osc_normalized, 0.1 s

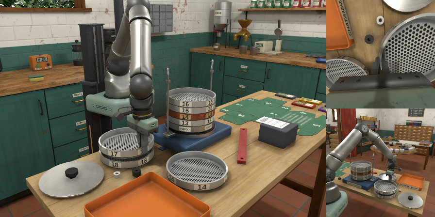R 454 -352 68, 0 0 -100, -97 25 0, 5. Base. Camera 961 -1010 512, -51 79 -34, 84 54 0

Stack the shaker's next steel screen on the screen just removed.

[0.002, 0.004, -0.030, 0.000, 0.004, 0.001, 1.00, 0.000, 0.000, 0.000]
